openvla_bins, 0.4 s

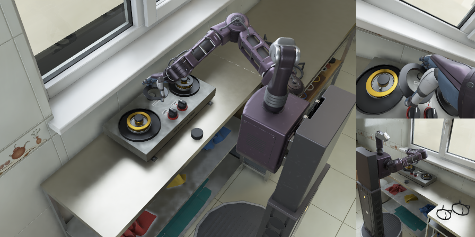R -96 -99 1493, -25 79 57, -58 -59 56, 81, tips 4 -7 101, 20 108 94, 2 98 103, -12 98 100, -27 94 82. Base. Camera 1232, 0 -67 -74

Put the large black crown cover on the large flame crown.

87 178 122 128 117 118 255 128 128 128 128 128 128 128 128 128 128 128 128 128 128 128 128 128 128
